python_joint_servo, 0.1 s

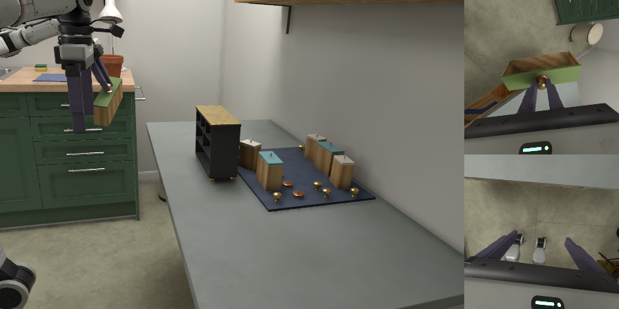R joints 117 28 -93 95 -65 97 -111, 430 -97 260, 0 0 -100, 0 -100 0, 128. L joints 114 89 -93 117 77 -96 8, 425 492 222, 36 25 -90, 23 91 35, 23. Torso joints 323. Base. Camera 574 -951 497, 23 91 -36, 97 -22 6
right.servo_j([2.041, 0.482, -1.630, 1.664, -1.141, 1.688, -1.945])
right.gripper.move(0.128)
left.servo_j([1.988, 1.545, -1.625, 2.037, 1.338, -1.675, 0.131])
left.gripper.move(0.023)
torso.move(0.323)
base.move(0.000, 0.000, 0.000)

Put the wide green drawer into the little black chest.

right.servo_j([2.041, 0.483, -1.630, 1.665, -1.141, 1.687, -1.945])
left.servo_j([1.961, 1.526, -1.608, 2.122, 1.304, -1.610, -0.110])
left.gripper.move(0.012)
